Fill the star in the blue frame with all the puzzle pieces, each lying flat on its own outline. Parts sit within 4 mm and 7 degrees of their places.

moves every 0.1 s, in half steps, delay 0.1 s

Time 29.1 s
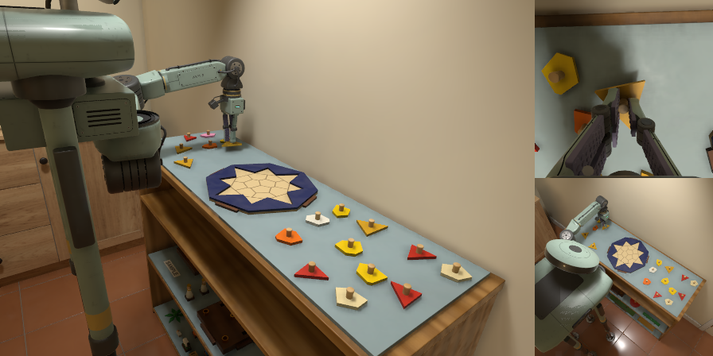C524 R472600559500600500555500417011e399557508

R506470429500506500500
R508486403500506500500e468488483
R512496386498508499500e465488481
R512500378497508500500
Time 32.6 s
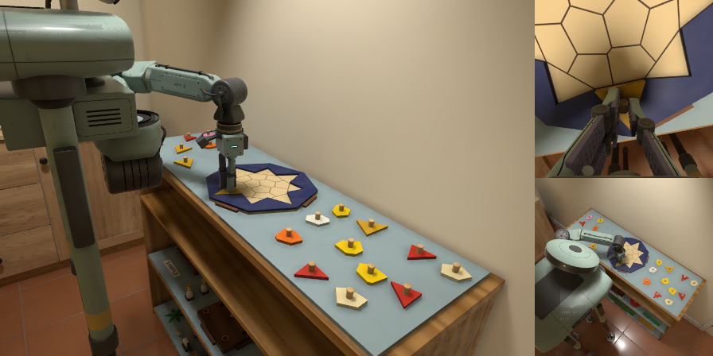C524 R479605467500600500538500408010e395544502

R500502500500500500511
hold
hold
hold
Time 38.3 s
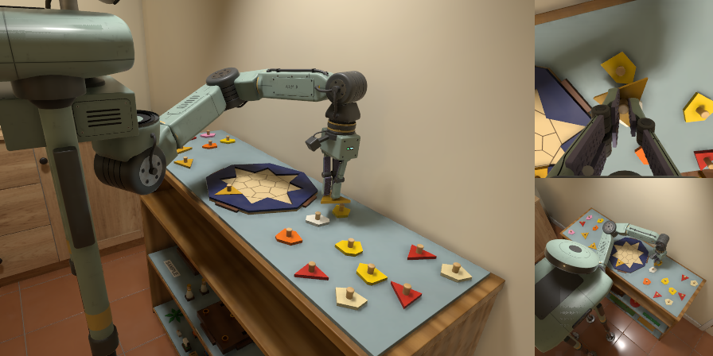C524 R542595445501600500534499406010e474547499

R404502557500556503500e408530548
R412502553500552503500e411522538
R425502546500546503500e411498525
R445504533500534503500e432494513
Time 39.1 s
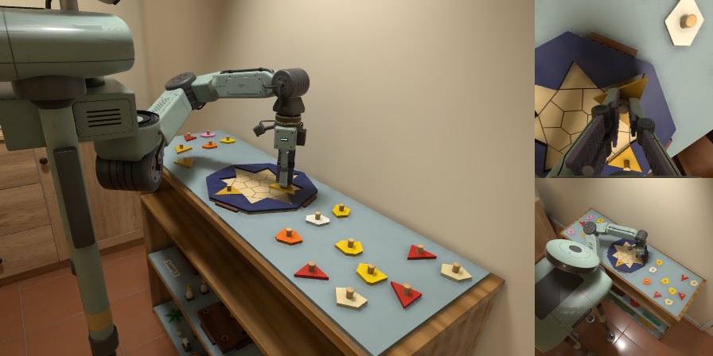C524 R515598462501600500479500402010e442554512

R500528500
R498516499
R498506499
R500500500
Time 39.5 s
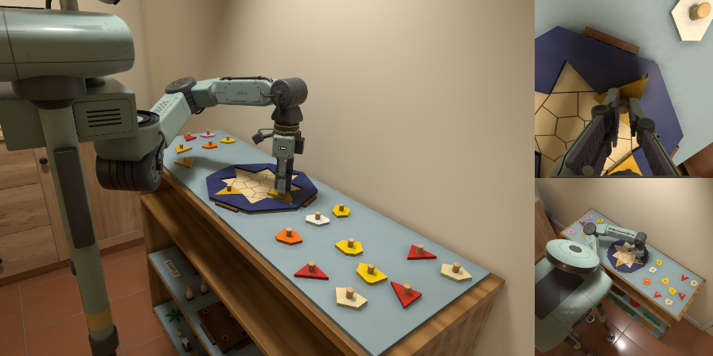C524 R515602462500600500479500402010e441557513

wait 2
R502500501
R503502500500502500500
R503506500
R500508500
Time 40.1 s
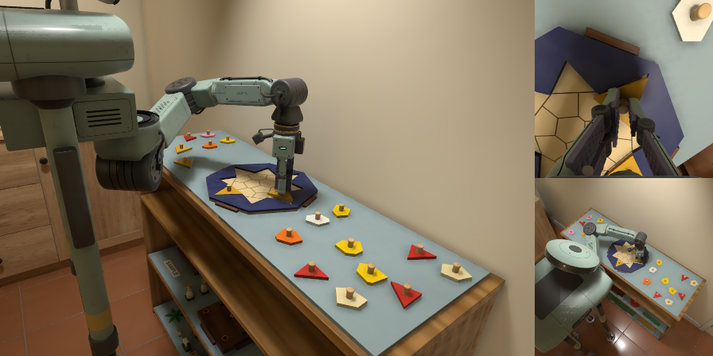C524 R515603462500600500478500402010e442557513

R501510498
R504510495
R505508494
hold
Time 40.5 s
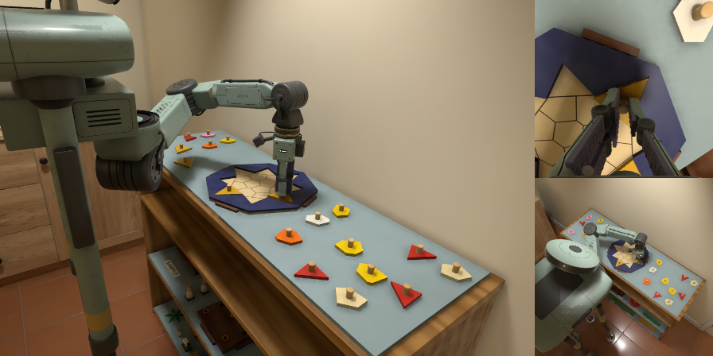C524 R515604462500600500478500402010e442558513

R501502498
hold
hold
R500502500500500500511
hold
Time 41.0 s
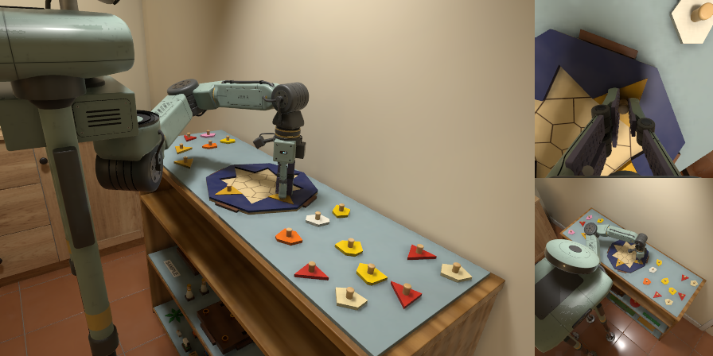C524 R515605461500600500478500402010e443558513

hold
hold
R500494500
R500480500
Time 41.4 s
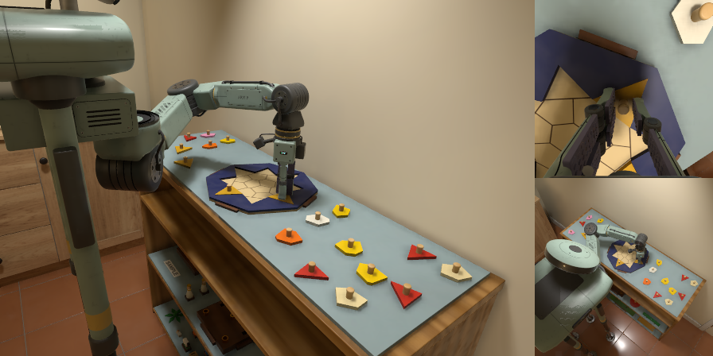C524 R515605461500600500478500402022e443558513

R498466503
R492460511e488478496
R483462525500500500504
R470470543e444480500
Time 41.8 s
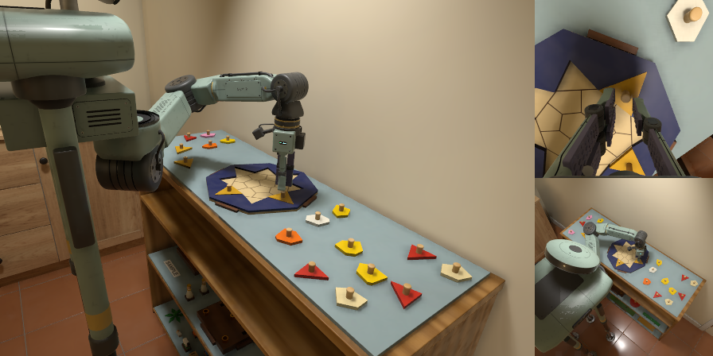C524 R514598462500600500478500402022e442556513

R455482562e417474497
R441492584e398492498
R432498596e387492489
R430500598e389496483
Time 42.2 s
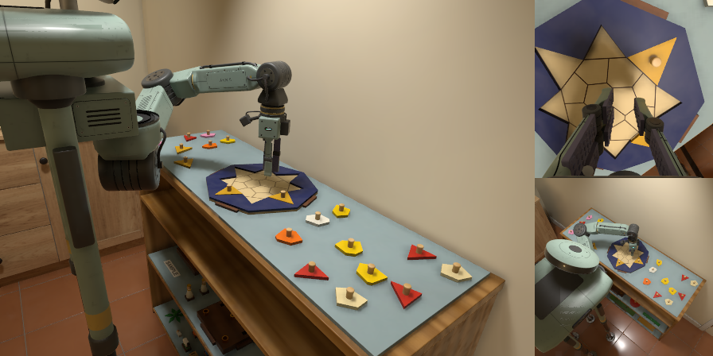C524 R506595475500600500478500402026e425552512

R428500601e399506481
R430500598e405496473
R428500601e413494469
R428500601e428506473
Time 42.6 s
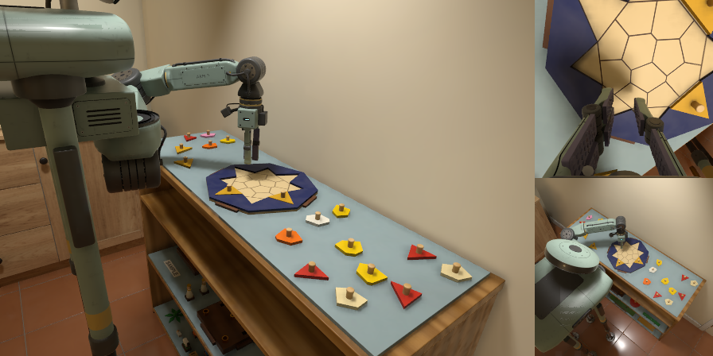C524 R491595496501600499478499402026e403552508

R429502599e436496469
R428502601e443486466
R429498597e454500475
R430500598e465512483
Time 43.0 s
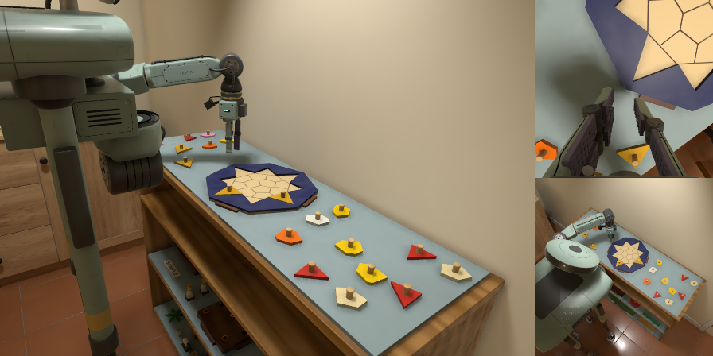C524 R474595520500600499478499402026e388552502

R431502601e474512488
R432500599e485510493
R430500598e488490489
R428502601e493482490
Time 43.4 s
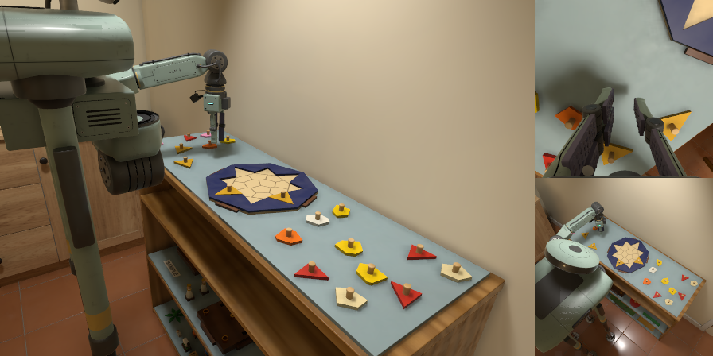C524 R459595541501600499478499403026e382554499

R432498599e503492500
R432498599e510502507
R431502601e517506513
R432502599e525506517
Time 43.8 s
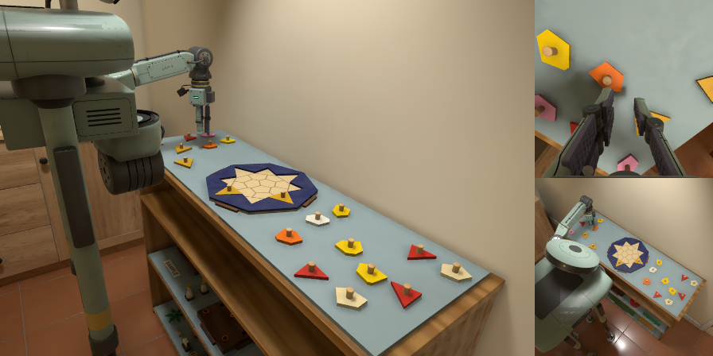C524 R443595563501600499478499402026e382553498

R434500596e533506520
R445500582e537504524
R461502561
R476502542
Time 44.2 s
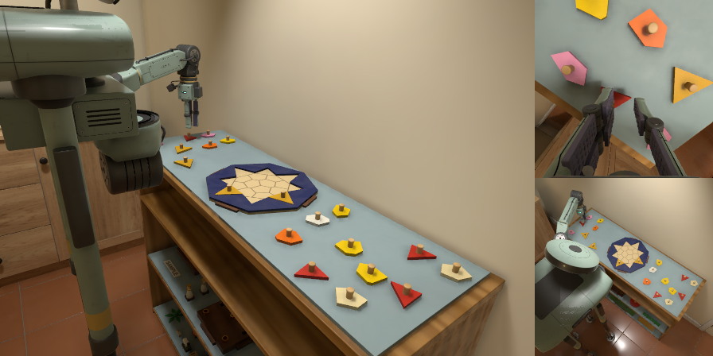C524 R431595579501600499478499402026e389554503

R486504525
R497502510
hold
hold
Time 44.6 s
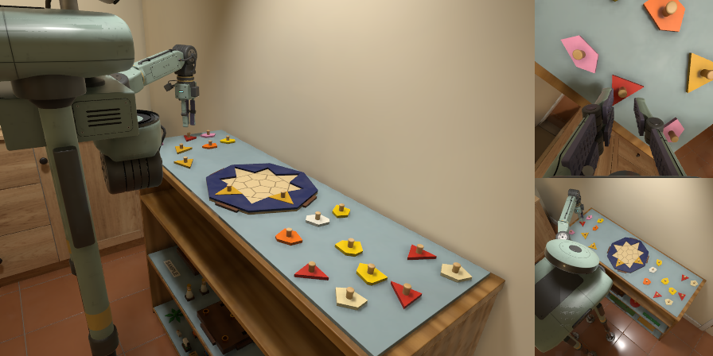C524 R427596585500600499478499402026e392555505

hold
R502516501
R503534502
R502544501
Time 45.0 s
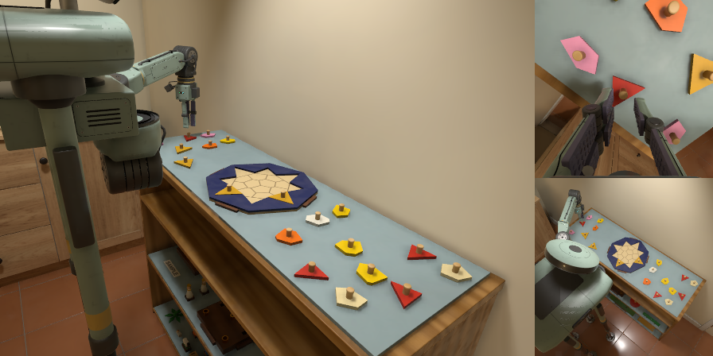C524 R427598586500600500478500402026e392555505

R502544501
R500534500e493510500
R500522500500498500474
R500510500
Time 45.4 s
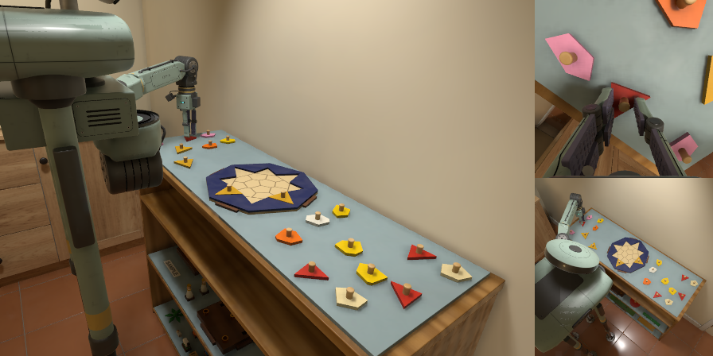C524 R427606586500600500478500402026e390560505

hold
hold
hold
hold
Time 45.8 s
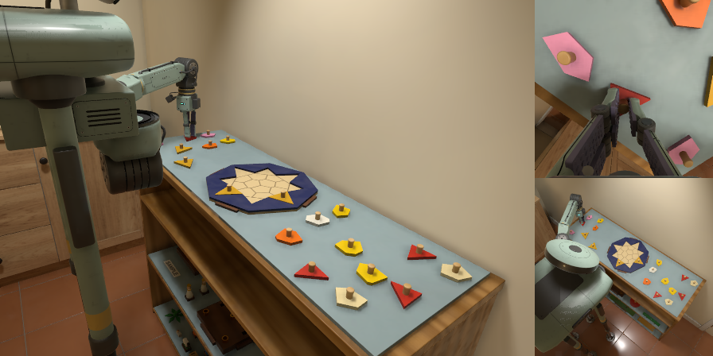C524 R427607586500600500479500402011e390560505

hold
hold
R500486500
R501470498
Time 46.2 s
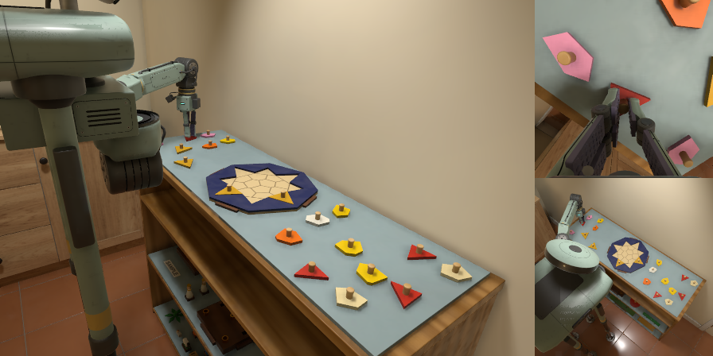C524 R427606586500600500479500402011e390560505

R509458492500498500500
R519454482500494500500
R536460462500486500500
R552470444500478500500e482476484
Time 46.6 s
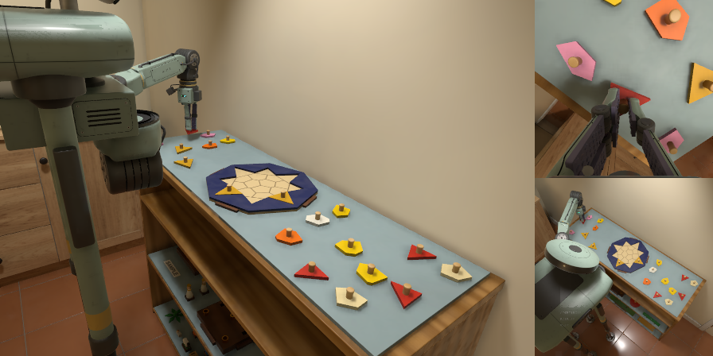C524 R430598583500600500482500402011e391556504

R569486427500472500500e479482484
R582494412498466499500e483486487
R590500405498464499500e490486490
R589500407498464499500e499484494
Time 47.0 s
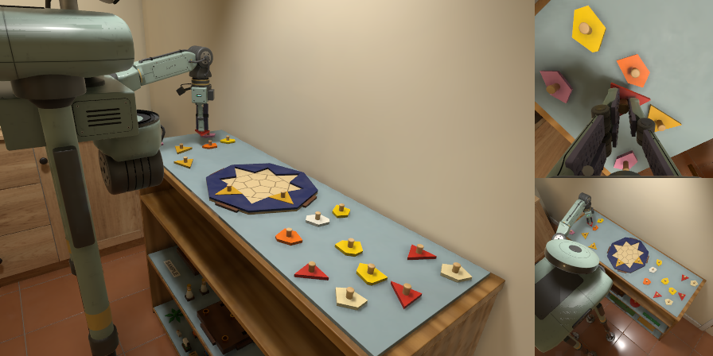C524 R445595567500600501504501400011e386553501

R591500404498464499500e508482499
R590500405497464498500e516480502
R592500406498462499500e524480505
R590500408498462499500e532476507
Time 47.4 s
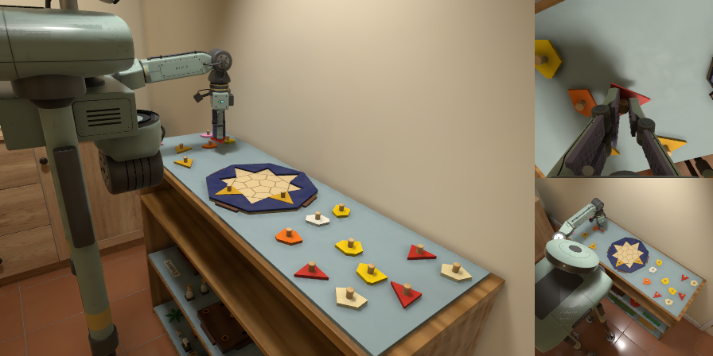C524 R464595547500600501530501405011e387548500

R594500403498464499500e541472509
R590500405498464499500e547488518
R591500404498464499500e556500525
R588500408498464499500
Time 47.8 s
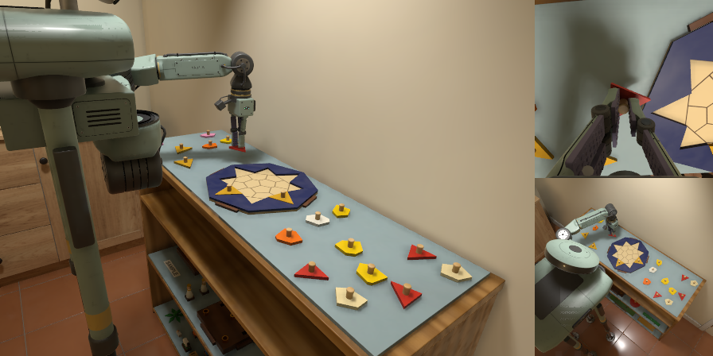C524 R484595526500600501555501416010e396544502

R579500419498468499500e561500522
R568500431498472499500e557510521
R550504448498478499500e546508515
R536508462500486500500
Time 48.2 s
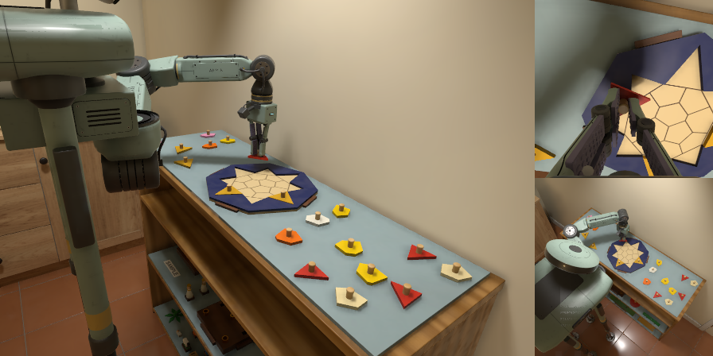C524 R500595509500600500572500430010e409544507

R523516477500492500500
R513528487498494499500
R505532496
R500528500
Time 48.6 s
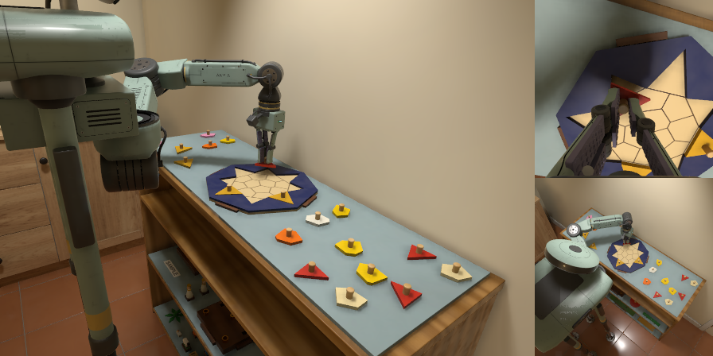C524 R504599505500600500576500435010e414545509

R498516499
hold
hold
hold
hold
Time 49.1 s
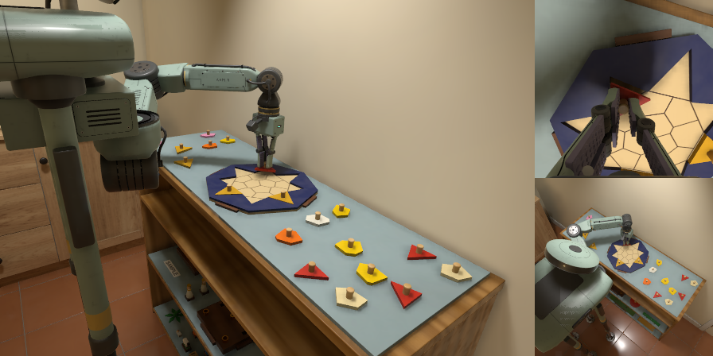C524 R504602505500600499576499435010e414547509

R502500501
R502502504
R502506504
R502508501
R502510501
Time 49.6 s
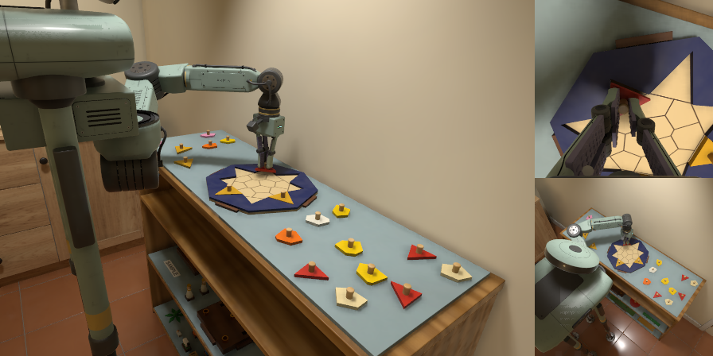C524 R504603505500600499576500435010e414547509

R502510504
R501508506
R501506506
R500504503
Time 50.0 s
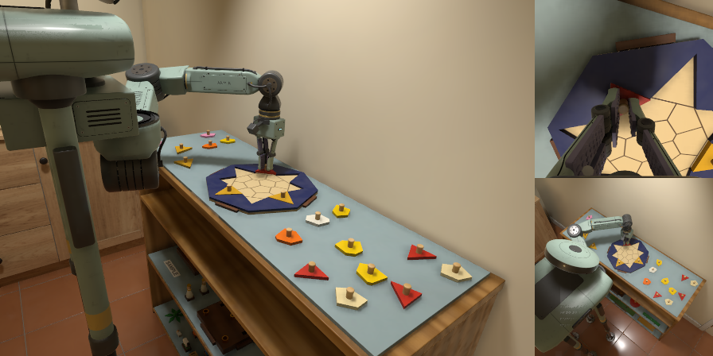C524 R504605506500600499576499435010e414548510

hold
hold
R500502500502500501511
Re500492497
R500500500
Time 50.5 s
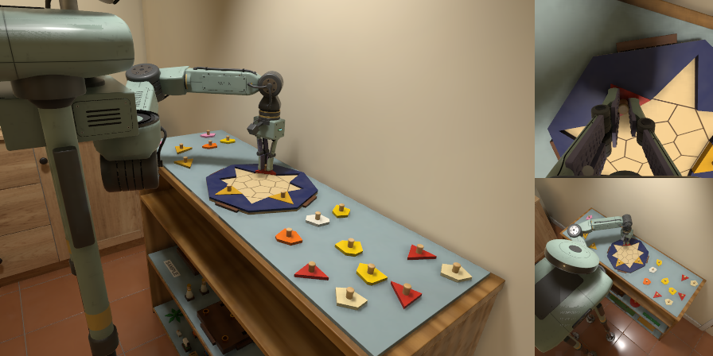C524 R504605506500600500576500435012e414548510

hold
R500494500
R500480500
R501466498
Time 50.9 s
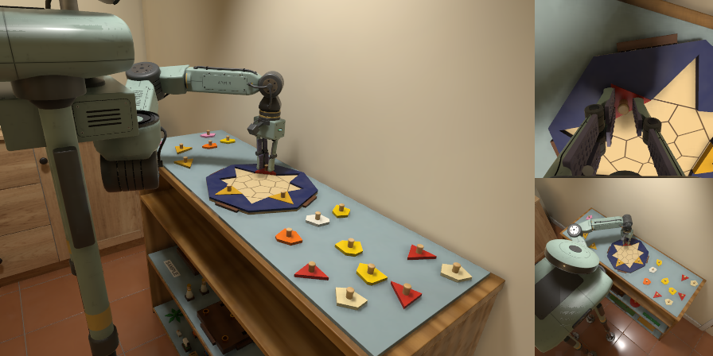C524 R505605506500600500576500435022e414547510

R507460488
R513462473500500500504
R524472448
R536482427e544504508
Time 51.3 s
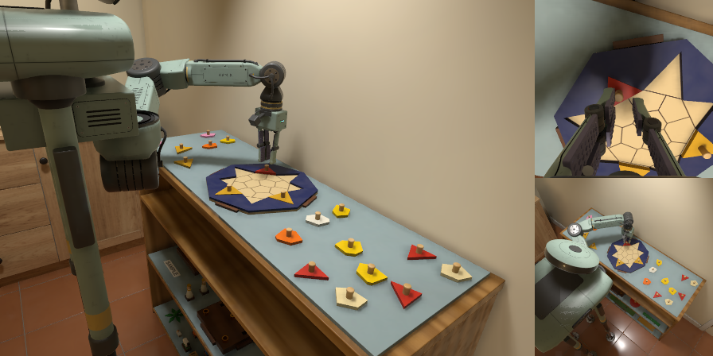C524 R506597504500600500576500435023e416544509

R547492405
R555498388
R555500381e588498500
R555500381e597508498
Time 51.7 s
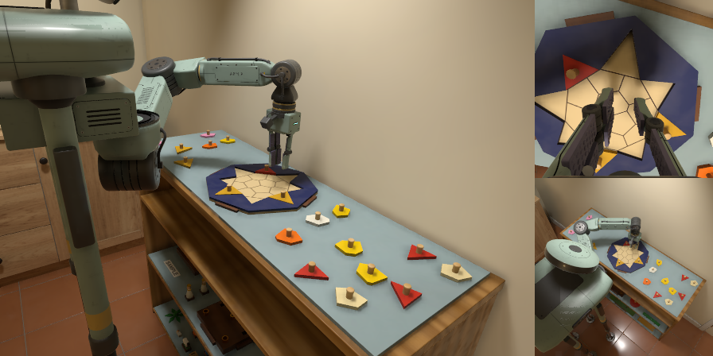C524 R515595485499600500576501435026e429543509

R556500384
R556500384
R557500382e611508474
R557500382e614514466
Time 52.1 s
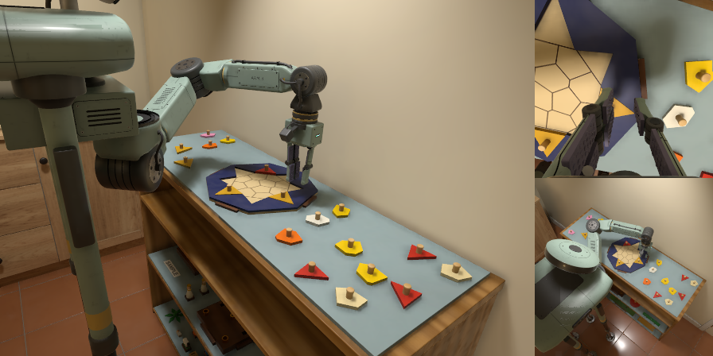C524 R527595460499600500576501435026e451543507

R557500385e605500454
R555500386e596486443
R556500384500500497500e602508439
R555500386e603524435
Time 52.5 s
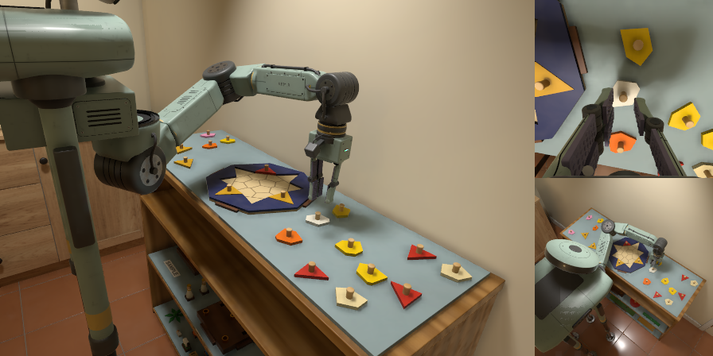C524 R539595435499600500576501435026e474543496

R557500382e598514421
R557500382e585500412
R556500384e576494404
R556500387e568500401
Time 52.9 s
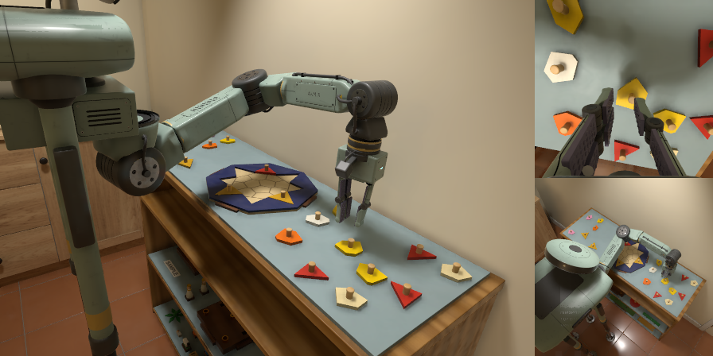C524 R551595409499600500576501435026e495545479

R556500387e562504396
R554500390e553506394
R545500408e539504409
R535500431e527504428
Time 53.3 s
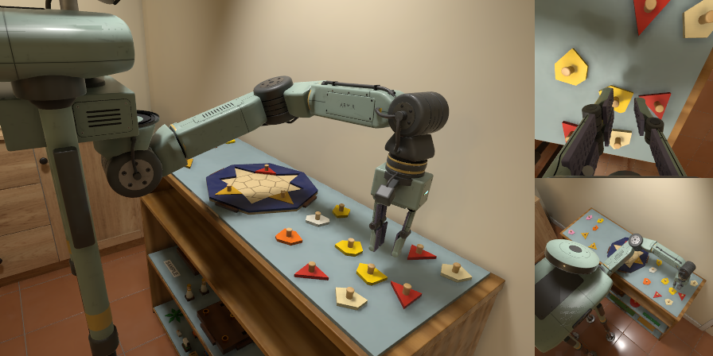C524 R561595388499600500576501435026e509546457

R524502458
R515504477
R507502490
hold
